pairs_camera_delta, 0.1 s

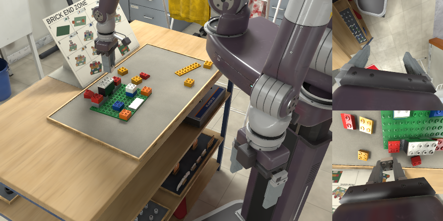R -223 -174 1400, -2 78 62, -30 59 -75, 30. L 178 149 733, -1 78 62, 49 55 -68, 94. Base. Camera 832, 1 -78 -62

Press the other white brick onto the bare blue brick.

R: position x=+14 y=+14 z=-53 rotation rx=-0.5 ry=+2.3 rz=+1.1 grip=-9 | L: position x=+0 y=+0 z=+0 rotation rx=+0.1 ry=+0.0 rz=+0.1 | base forward=+0 left=+0 turn_left=+0.0
